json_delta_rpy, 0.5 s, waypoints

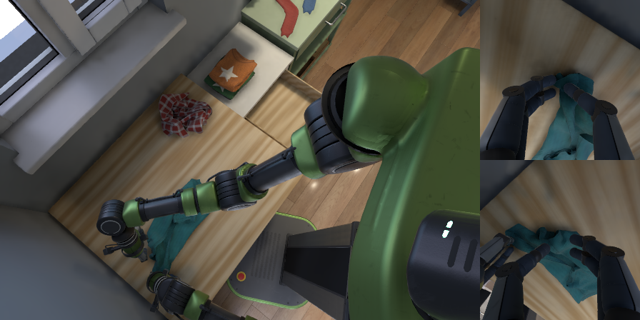R 534 54 864, 4 2 -100, 59 -81 1, 29, tips 0 -24 146, 12 23 147, -12 22 146. L 437 153 785, 7 -1 -100, 99 -12 7, 11, tips 0 15 145, 12 -15 146, -12 -13 146. Base. Camera 235 4 1918, 3 -28 -96, -98 -20 3

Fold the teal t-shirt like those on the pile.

{"right": {"thumb": {"thumb_x": 0.0, "thumb_y": -0.2, "thumb_z": -0.6}, "index": {"index_x": 0.0, "index_y": -0.6, "index_z": -0.8}, "middle": {"middle_x": 0.0, "middle_y": 0.4, "middle_z": 0.1}}, "left": {"position": {"x": 2.5, "y": -0.6, "z": -0.1}, "grip": 0.00, "thumb": {"thumb_x": 0.0, "thumb_y": -9.0, "thumb_z": 0.1}, "index": {"index_x": 0.0, "index_y": 8.2, "index_z": 0.2}, "middle": {"middle_x": 0.0, "middle_y": 8.6, "middle_z": 0.2}}}
